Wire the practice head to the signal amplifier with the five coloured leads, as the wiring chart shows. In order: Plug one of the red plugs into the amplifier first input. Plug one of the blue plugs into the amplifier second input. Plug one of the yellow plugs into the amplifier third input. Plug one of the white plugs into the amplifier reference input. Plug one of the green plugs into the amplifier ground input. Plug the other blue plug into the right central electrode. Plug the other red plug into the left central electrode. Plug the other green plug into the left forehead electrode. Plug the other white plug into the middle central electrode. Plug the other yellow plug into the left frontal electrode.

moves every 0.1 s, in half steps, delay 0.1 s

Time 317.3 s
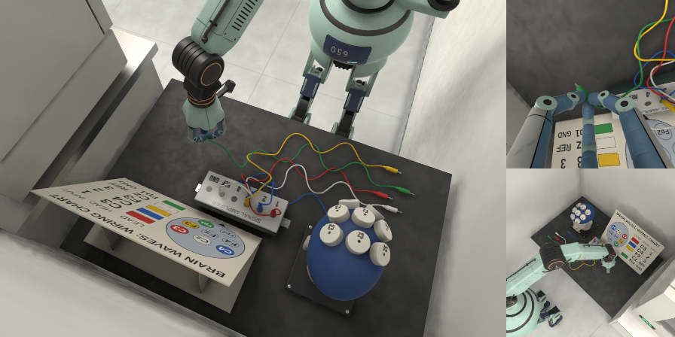C565 R468677362493600496533499405006t500482647i507500644m492500644e527568412

R499486435438514476500
R499492431440514477500
R497500428446512479500
R498512433453508482500
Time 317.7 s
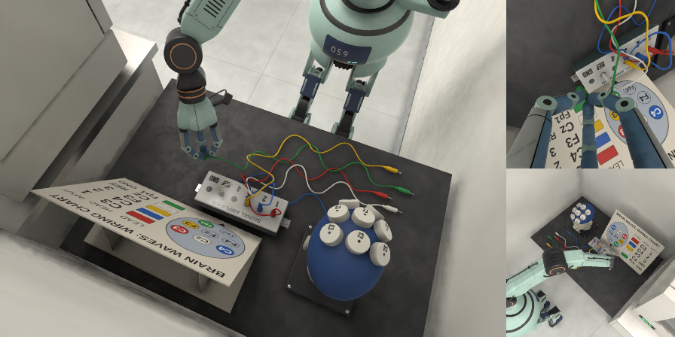C565 R468673344507587450518450415006t500482647i507500644m492500644e522568416

R501526442463508486500
R501536464477504493500
R501538485
R501524496496500499500
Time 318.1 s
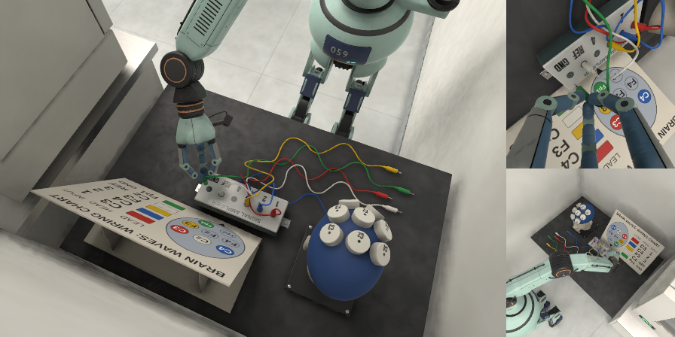C565 R468678334510573433510432427006t500482647i507500644m492500644e517577414

hold
R500502500
hold
hold
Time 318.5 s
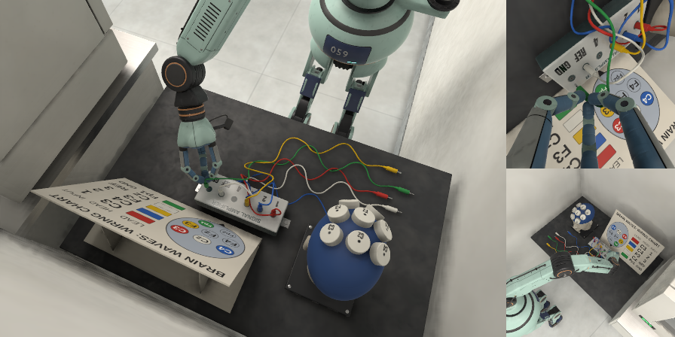C565 R468680333511573432510431428006t500482647i507500644m492500644e516579414

hold
R501506503497500497500
R502512505497500492500
R500512504
R502510501
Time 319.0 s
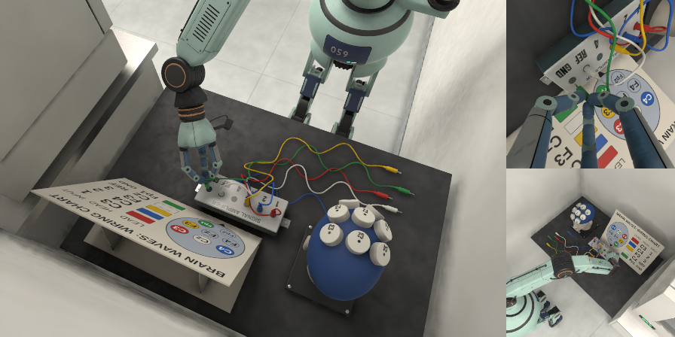C565 R468681334513571431508430429006t500482647i507500644m492500644e515581414

R502510501
R500510500
R500508500
R500508500
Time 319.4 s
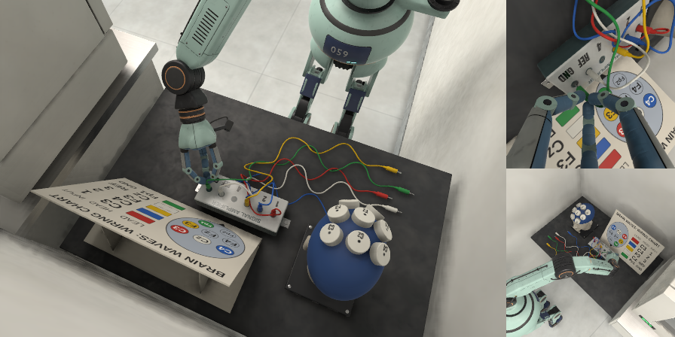C565 R468683334513571431507430429006t500482647i507500644m492500644e515582414

R499510502
R499510502
R501508503
hold
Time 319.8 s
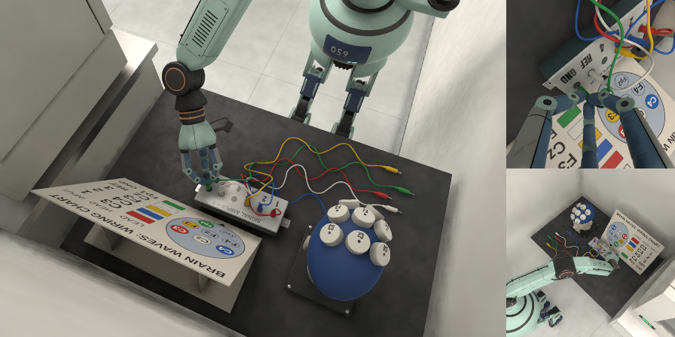C565 R468684334513571431507430429006t500482647i507501644m493501644e514583414

R500506500
hold
hold
R500510500
